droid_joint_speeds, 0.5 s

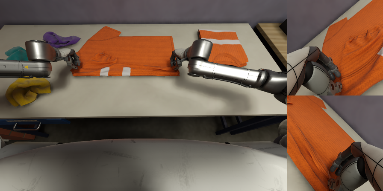R joints 43 56 -64 119 30 -63 61, 608 -185 876, 0 0 -100, 95 30 0, 16, tips 16 36 133, 25 68 136, 6 68 135, -12 68 131. L joints 65 82 -102 113 24 -33 87, 610 399 880, 0 0 -100, -100 4 0, 11, tips 17 -38 133, 25 -65 135, 7 -67 135, -11 -67 131. Torso joints 750. Base. Head 0 62. Camera 119 1 1429, 47 0 -88, 0 -100 0

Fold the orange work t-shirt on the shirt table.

[-0.06, -0.01, -0.03, -0.01, -0.06, 0.07, -0.04, 0.89, 0.001, -0.004, 0.003, 0.000, -0.001, 0.001, 0.001, -0.001, 0.001, 0.000, -0.007, 0.000, -0.14, 0.00, 0.04, -0.02, -0.15, 0.05, 0.06, 0.87, 0.001, 0.002, 0.001, 0.000, 0.002, 0.000, 0.000, 0.004, -0.002, 0.000, 0.000, 0.000, 0.000, 0.000, 0.000, 0.000, 0.00, 0.00]
